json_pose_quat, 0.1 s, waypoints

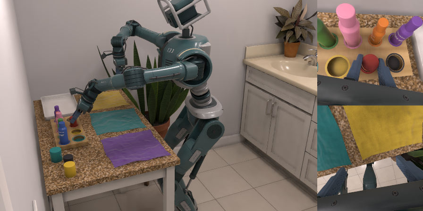R 365 -176 160, 0 0 -100, 11 -99 0, 110. L 625 105 60, 61 -4 -79, -7 -100 -1, 32. Base. Camera 478 1645 785, -17 -90 -40, -98 19 -1
{"right": {"position": [0.365, -0.176, 0.160], "rotation": [0.000, 0.998, 0.055, 0.000], "gripper": 0.110}, "left": {"position": [0.625, 0.105, 0.060], "rotation": [0.008, 0.945, -0.033, 0.324], "gripper": 0.032}, "base": [0.000, 0.000, 0.000]}

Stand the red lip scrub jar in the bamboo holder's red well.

{"left": {"position": [0.625, 0.105, 0.057], "rotation": [0.007, 0.946, -0.027, 0.324], "gripper": 0.029}}
